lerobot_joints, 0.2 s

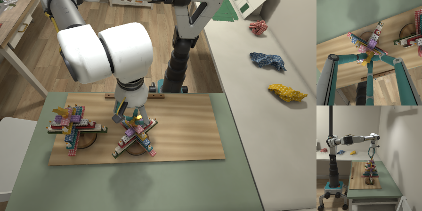R joints 116 50 -107 79 -76 94 -14, 591 -292 255, 0 0 -100, -76 -65 0, 4, tips 0 -11 197, 2 6 199, -4 5 197. Torso joints 333. Base. Camera 823 -270 740, -51 11 -85, 6 99 9
{"j1.pos": 116.1, "j2.pos": 50.2, "j3.pos": -107.3, "j4.pos": 78.8, "j5.pos": -76.1, "j6.pos": 93.7, "j7.pos": -13.9, "grip.pos": 2, "thumb_x.pos": 0.0, "thumb_y.pos": -11.4, "thumb_z.pos": 196.6, "index_x.pos": 1.6, "index_y.pos": 6.4, "index_z.pos": 199.0, "middle_x.pos": -4.2, "middle_y.pos": 5.4, "middle_z.pos": 197.2, "t1.pos": 333.0, "forward.pos": 0.0, "left.pos": 0.0, "turn_left.pos": 0.0}

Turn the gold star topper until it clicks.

{"j1.pos": 116.4, "j2.pos": 50.2, "j3.pos": -107.1, "j4.pos": 79.0, "j5.pos": -75.9, "j6.pos": 94.0, "j7.pos": -13.8, "grip.pos": 3, "thumb_x.pos": 0.0, "thumb_y.pos": -12.5, "thumb_z.pos": 196.5, "index_x.pos": 1.3, "index_y.pos": 7.0, "index_z.pos": 198.5, "middle_x.pos": -4.7, "middle_y.pos": 6.5, "middle_z.pos": 197.2, "t1.pos": 333.2, "forward.pos": 0.0, "left.pos": 0.0, "turn_left.pos": 0.0}
